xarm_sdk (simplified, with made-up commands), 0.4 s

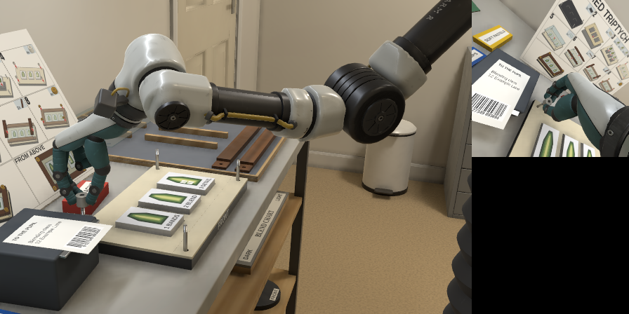R 601 -433 83, 3 -1 -100, 66 -75 3, 10, tips 15 34 124, 23 59 126, 6 58 125, -10 43 56, -22 42 51. Base. Camera 831 319 434, -51 -78 -35, -84 54 3
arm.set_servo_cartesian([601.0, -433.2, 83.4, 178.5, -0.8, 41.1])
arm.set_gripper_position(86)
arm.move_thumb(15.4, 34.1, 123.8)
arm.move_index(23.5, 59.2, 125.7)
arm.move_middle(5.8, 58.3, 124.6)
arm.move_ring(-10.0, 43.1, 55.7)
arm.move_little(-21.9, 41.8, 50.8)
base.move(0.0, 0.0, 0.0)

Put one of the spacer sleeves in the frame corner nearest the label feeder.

arm.set_servo_cartesian([601.4, -433.4, 71.7, 177.9, -1.2, 41.1])
arm.set_gripper_position(0)
arm.move_thumb(15.4, 40.1, 122.8)
arm.move_index(22.5, 54.2, 123.7)
arm.move_middle(5.8, 56.4, 124.6)
arm.move_ring(-10.4, 42.8, 55.9)
arm.move_little(-21.2, 41.0, 51.3)
